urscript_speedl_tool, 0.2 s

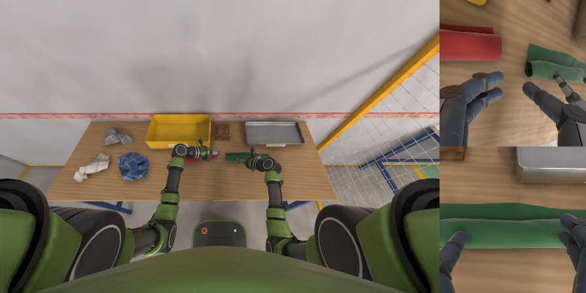R 182 832 429, 0 77 64, 99 -7 8, 117, tips 0 -67 146, 12 67 147, -12 67 147. L -40 785 414, 41 87 26, 89 -45 9, 24, tips 0 21 145, 12 -20 147, -12 -20 146. Base. Head 0 58. Camera 881, 0 85 53, 100 0 0

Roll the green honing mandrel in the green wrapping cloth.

speedl(in_tool([-0.048, -0.005, -0.017, 0.00, 0.00, 0.00]), a=5) # right
rq_move(16) # right
set_thumb([0.000, 0.000, 0.000]) # right
set_index([0.000, 0.000, 0.000]) # right
set_middle([0.000, 0.000, 0.000]) # right
speedl(in_tool([0.000, 0.000, 0.000, 0.00, 0.00, 0.00]), a=5) # left
rq_move(206) # left
set_thumb([0.000, 0.000, 0.000]) # left
set_index([0.000, 0.000, 0.000]) # left
set_middle([0.000, 0.000, 0.000]) # left
set_base([0.000, 0.000, 0.00])
set_head([0.00, 0.00])
